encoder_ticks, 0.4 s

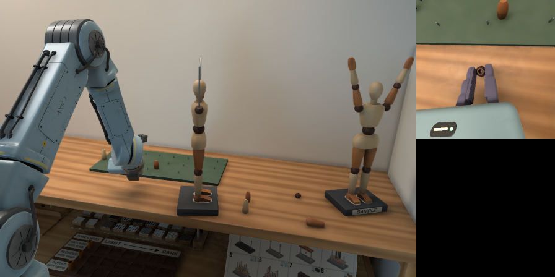R joints -3 43 -6 118 140 33 11, 639 23 44, 68 18 -71, 26 -97 0, 17. Torso joints 468. Camera -297 -430 541, 91 22 -34, 24 -97 2
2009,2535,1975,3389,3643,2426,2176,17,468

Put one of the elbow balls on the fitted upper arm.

2084,2372,2028,3464,3546,2332,2278,11,468
